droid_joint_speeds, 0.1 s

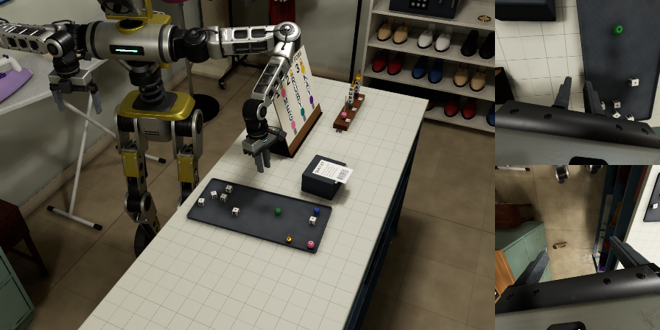R joints 118 29 -94 110 -64 91 -100, 356 -69 332, 0 0 -100, 0 100 0, 110. L joints 70 104 -95 121 -109 65 81, 273 477 95, 9 13 -99, 85 -53 0, 23. Torso joints 470. Base. Camera 1460 680 1113, -75 -16 -64, -18 98 -4

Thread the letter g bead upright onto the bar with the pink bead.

[0.00, 0.00, 0.00, 0.00, 0.00, 0.00, 0.00, 0.00, -0.12, -0.61, 0.02, 0.14, -0.34, 0.08, 0.09, 0.79, 0.000, 0.000, 0.000, 0.00]
